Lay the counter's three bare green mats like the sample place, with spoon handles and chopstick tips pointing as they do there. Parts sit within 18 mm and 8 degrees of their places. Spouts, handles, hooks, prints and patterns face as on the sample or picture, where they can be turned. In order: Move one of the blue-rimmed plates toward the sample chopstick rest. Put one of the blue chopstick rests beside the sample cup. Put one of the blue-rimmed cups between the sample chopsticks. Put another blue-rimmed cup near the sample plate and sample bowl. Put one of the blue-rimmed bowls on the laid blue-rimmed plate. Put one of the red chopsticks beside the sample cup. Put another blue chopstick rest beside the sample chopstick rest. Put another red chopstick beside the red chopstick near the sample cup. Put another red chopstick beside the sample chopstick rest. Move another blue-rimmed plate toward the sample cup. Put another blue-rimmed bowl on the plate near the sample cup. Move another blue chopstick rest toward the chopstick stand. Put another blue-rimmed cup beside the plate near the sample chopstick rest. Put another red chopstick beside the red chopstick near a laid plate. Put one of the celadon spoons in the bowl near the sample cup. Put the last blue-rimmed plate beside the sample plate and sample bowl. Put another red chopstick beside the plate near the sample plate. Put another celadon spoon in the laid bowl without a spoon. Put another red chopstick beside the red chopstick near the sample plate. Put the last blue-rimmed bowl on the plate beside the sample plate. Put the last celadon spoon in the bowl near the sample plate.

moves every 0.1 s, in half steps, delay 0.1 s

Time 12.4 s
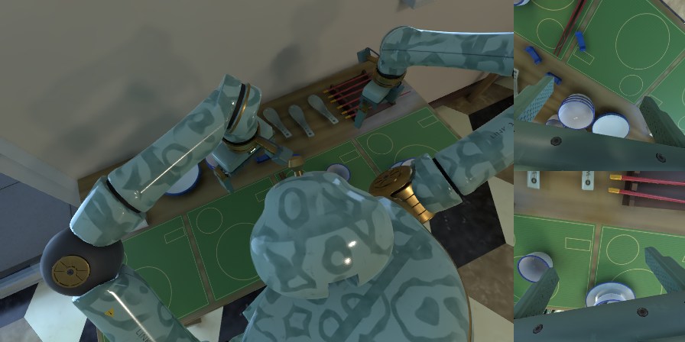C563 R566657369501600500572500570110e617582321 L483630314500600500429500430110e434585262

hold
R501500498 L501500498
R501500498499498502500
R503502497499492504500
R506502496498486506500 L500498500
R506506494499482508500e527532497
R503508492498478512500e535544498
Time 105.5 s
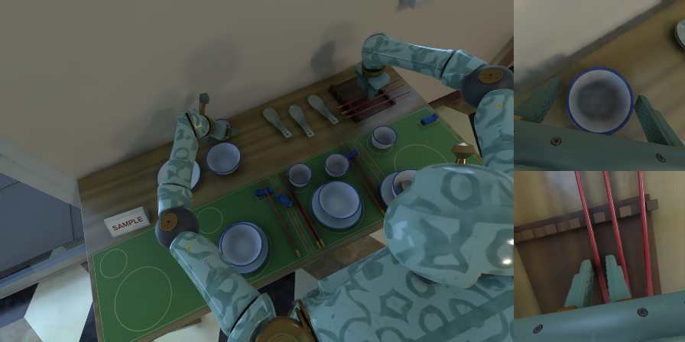C563 R584693416520598509545500411018e616621355 L451689385519584552593502463095e444638284

L501498498500500500460
R501498498 L501498498500500500460
L500498500502500501490
L500498500502500501490
L501498498500500500490
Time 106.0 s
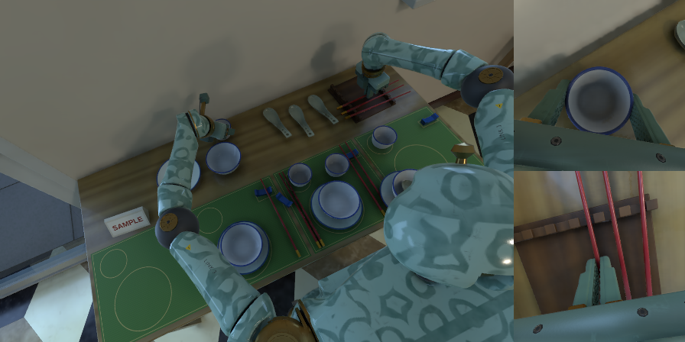C563 R583693416520598509545500411005e616621355 L451689385518583552593502463072e443638284

hold
R501492498 L501494498
R499484497 L501490498
R493470489500496500500 L499480496
R485460478500492500500 L499470491
R465458456500482500500 L498456482500502500500
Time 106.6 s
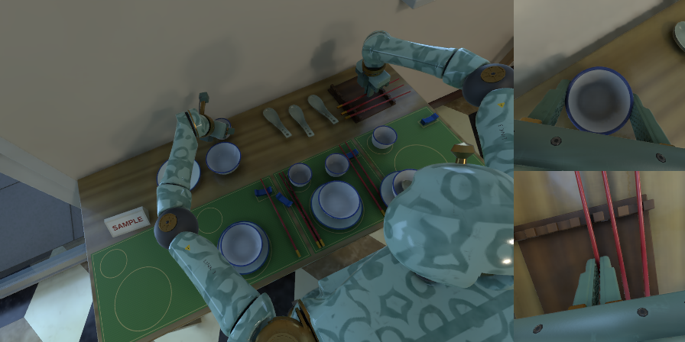C563 R583690415519598510546500411005e617619355 L451687385519583552593502463072e443637284

R447464434500474500500 L499444472500506500500
R433472419501468498500 L497436461500508500500
R429476413500466500500 L496436452500510500500
R426480410500466500500e490466492 L496446441500510500500
R426480410500466500500 L495460432500512500500
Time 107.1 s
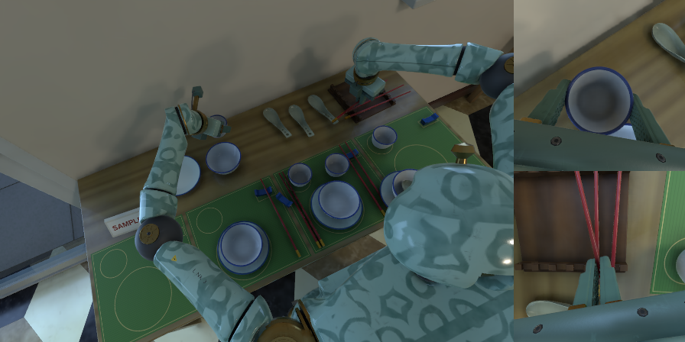C563 R569682399517597515565500424005e620611352 L450674377521583551591502459072e436630277

R426482410500466500500 L494478421498516499500e460486435
R426482410500464500500 L494490415499518497500e462492429
R427482408500464500500 L494496411499518497500
R426482410500464500500 L492498410500516500500
R426484410500464500500 L494500411500516500500
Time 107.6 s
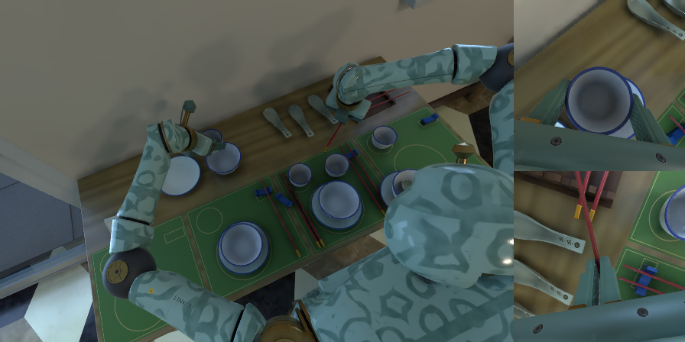C563 R551677375512597520585501448005e613603351 L449668358528583548585502447072e427627259

R426486410500464500500 L494502411498518499500
R426488410500464500500 L493506413498518499500
R428492410500466500500 L494514415498518499500
R426500410502466501500 L494522415498516499500
R426506410502464501500 L494528417500516500500
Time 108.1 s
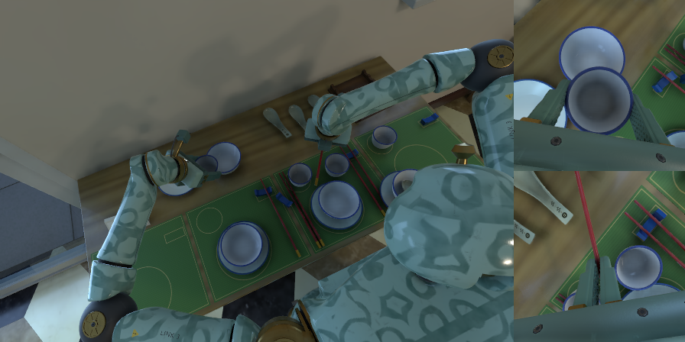C563 R532674352505597523597501478005e598598348 L448670335535583543576502435072e421629239

R426512410500464500500 L493534419500516500500
R427514412500464500500e424516481 L494536421498516499500
R425516412501464503500e421524478 L495538424498514499500
R428520410501464503500 L495538432500514500500
R429528413500466500500 L497538448500510500500
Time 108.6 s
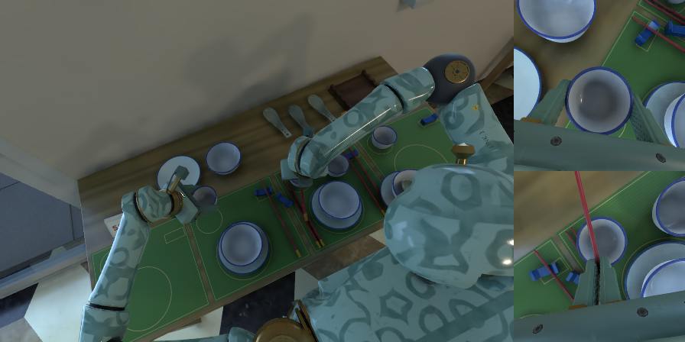C563 R512677328497597525599501510005e577601342 L447678314540583538567501426072e421632221

R432536416500468500500 L498536465500506500500
R439546427502470501500 L500534481498504499500
R448550437501474503500 L499528491
R466552458499482502500 L501516498
R482546479 L500506500
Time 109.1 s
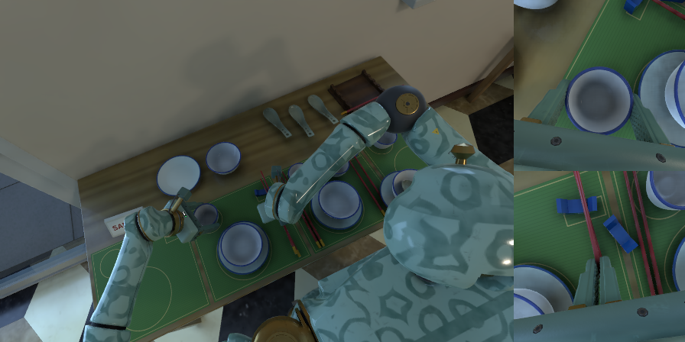C563 R496687307490597524593500537005e558609333 L446688306543583535562501422072e422633215

R494534492500496500500 L502502501
R498518499
hold
hold
hold
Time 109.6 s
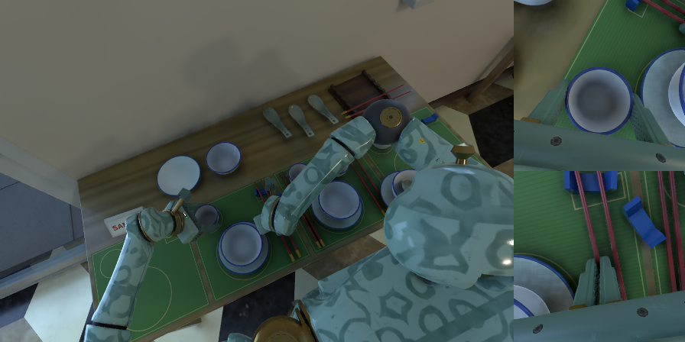C563 R493695304489597523591500542005e555615331 L446689306543583535562501422072e422633215

hold
R503500499500500500510 L500500500500500500518
R501500498500500500508
hold
R500498500
R502496501 L503496499
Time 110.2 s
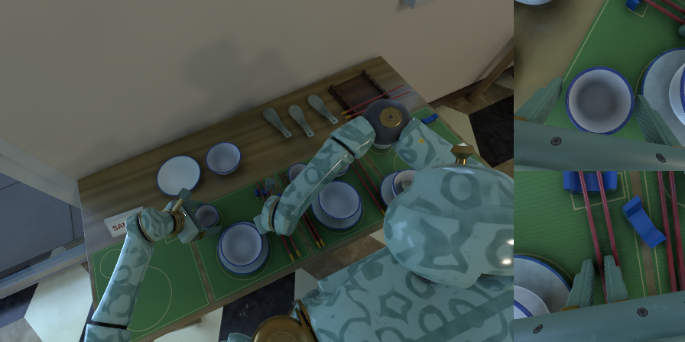C563 R493695304489597523591500542015e555615331 L446689306543583535562501422090e422633215

R502492501 L503490499
R502480501 L502476501500498500500
R501466503 L506460502500494500500
R504456518502500501500 L519452507500488500500
R507452541e532480522 L533452516497478501500
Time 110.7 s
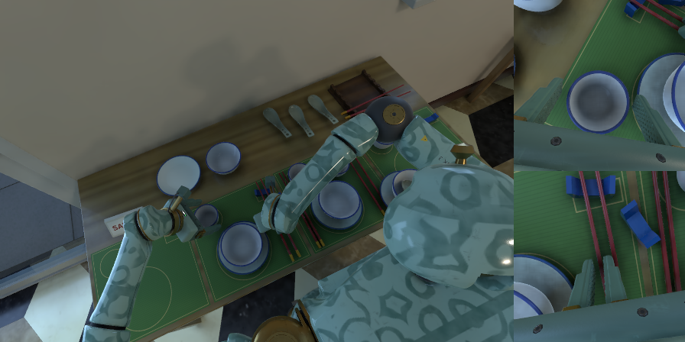C563 R494691304489597523591500541013e556613331 L446685306542583536564501423090e422632214

R512454566504498501500 L543464522497468501500
R514460590505496504500 L551478525497462501500
R517466602505496504500 L554494526497460501500
R519472607506496502500 L556502527496460501500e495494543
R519478607506498502500 L554508526496460501500
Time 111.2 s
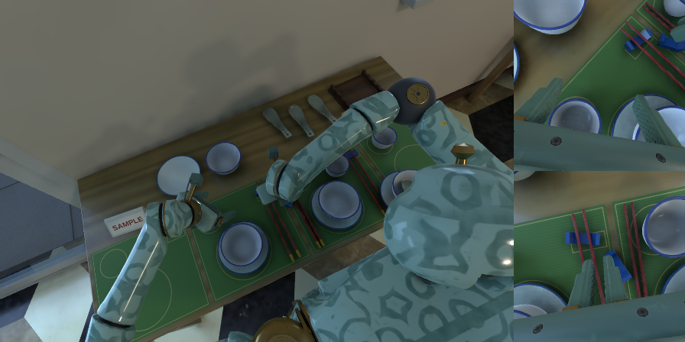C563 R496680323486596526590501543013e567609340 L457677312530585544583500444090e421632218

R519482607508498503500 L553508525497460501500
R518486609508496503500 L553512525497458501500
R518490610508496503500 L554512526496458501500
R518492610506496502500 L554512526496458501500
R518494609506496502500 L554514526497458501500
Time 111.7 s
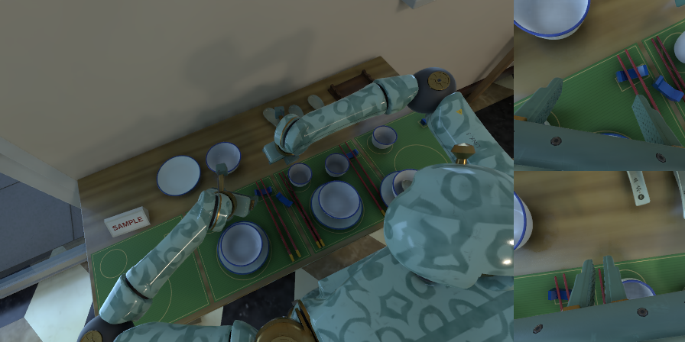C563 R500676351483594530589501546013e580612348 L471680320511587548597500477090e421631235

R517496606508496503500 L553514525497460501500
R517498602507498505500 L551512525496462501500
R515498584505498504500 L541510521497468501500
R509498557504498501500 L531506513497478501500
R504498529504498501500 L517504506500488500500
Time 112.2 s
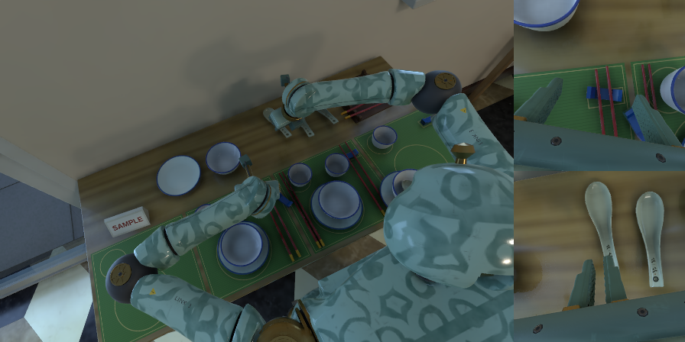C563 R504676378481592534587501549013e587619352 L484684327493588547599502511090e427632261

R500498511 L506500500500494500500
hold
hold
hold
hold
R501498498
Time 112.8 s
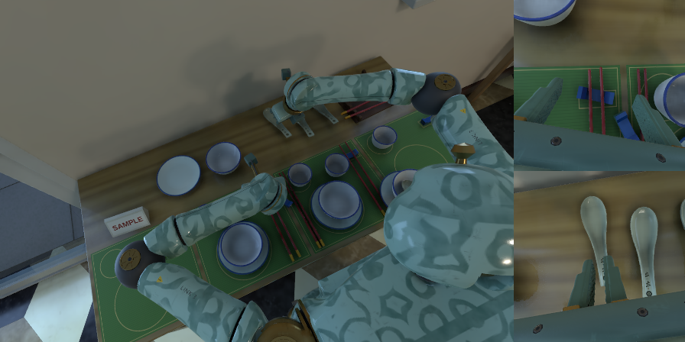C563 R505676383480592535587500550013e588620352 L486684328490588546599502517090e429632265

R499498497
hold
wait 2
R502512501500500500528 L500508500500500500484
R502528501 L497516501
R500546500 L497528501500498500500e500510500
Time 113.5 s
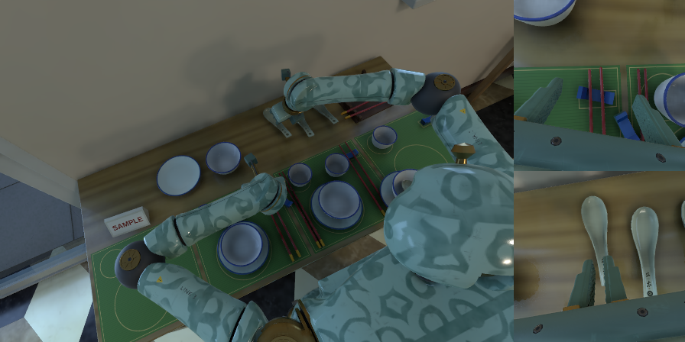C563 R505677382480591535587500550021e588621352 L486685328490588546599502517082e429632265

R500554500500502500500 L497536501
R500556500 L498536499
R502556501 L501530498
R501542498 L501518498
R501524498 L501510498
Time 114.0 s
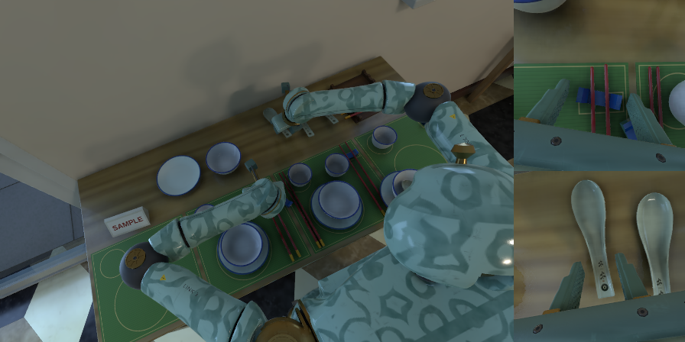C563 R505690383480592535587500549041e587628352 L485693328490588545598502518074e430636265

R501510498 L501504498
hold
hold
hold
R500498500500500500460 L500498500500500500460
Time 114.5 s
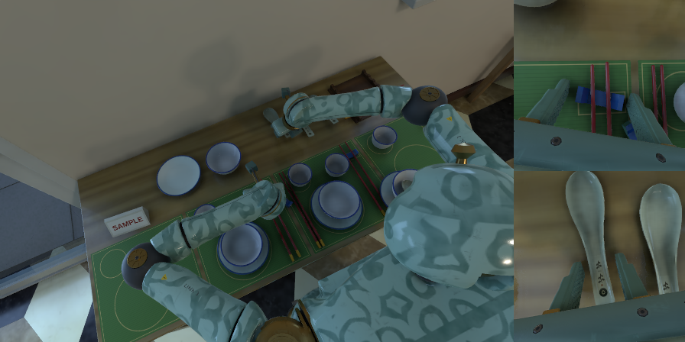C563 R505694383480592535587500549041e587631352 L486695328490588546598502518074e430638265

L500498500500500500460
R501498498 L501498498500500500460
L501498498500500500490
R501494498 L501498498500498500490
R500490500 L501498498500496500490
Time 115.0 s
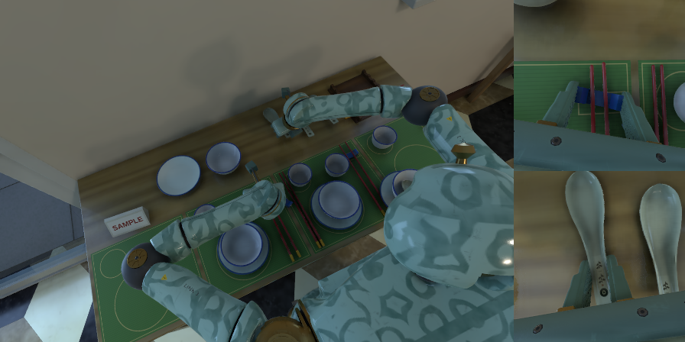C563 R505694383480592535587500549020e587631352 L485695328490589545598502518053e430637265

R505480493501496498500 L503498499500490500500
R514470484499490496500 L503496497500482500500
R526462469498480493500 L503496497500476500500
R537460456496472492500 L504498495500476500500e515490524
R543460445495466490500 L501500496500480500500
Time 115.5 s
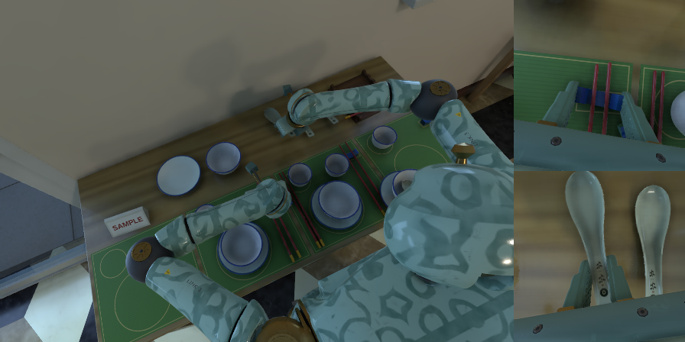C563 R508687378480592533582498558020e590627353 L486694327484589544595502532053e431637268

R547460440494462487500 L501500496500486500500e509482516
R547462440495460485500
R549464441496460488500 L501500498499498502500
R549466439494462487500
R549466439494462487500
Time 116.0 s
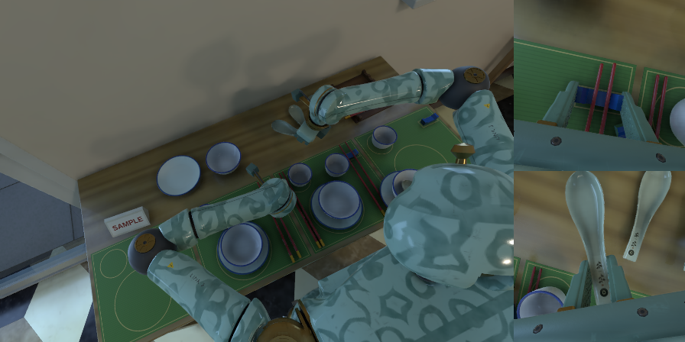C563 R521678364480595522557493582020e603620355 L486695327480588542592503540053e433634272

R547468440495462485500
R549466441495460485500
R549466441494462487500
R549466439494462487500
R548470438496460488500
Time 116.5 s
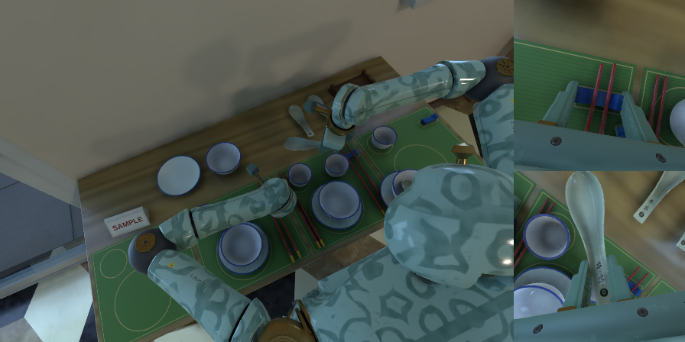C563 R533669349485598512526492596020e613614354 L486695327479588542592503540053e433634272

R548474438495460485500
R549474441495462485500
R549474441494462487500
R549478441494462487500
R547480440494460487500
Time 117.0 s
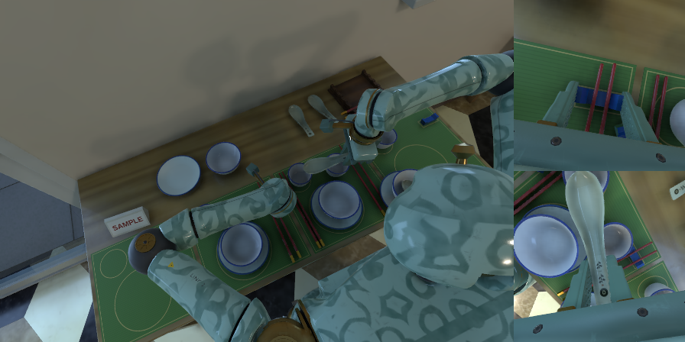C563 R546662334493600504490495599020e619608352 L486695327479588542592503540053e433634272

R547488440496462488500
R543502445496466488500
R534524457495472490500
R520550473496482492500
R512564485499492497500
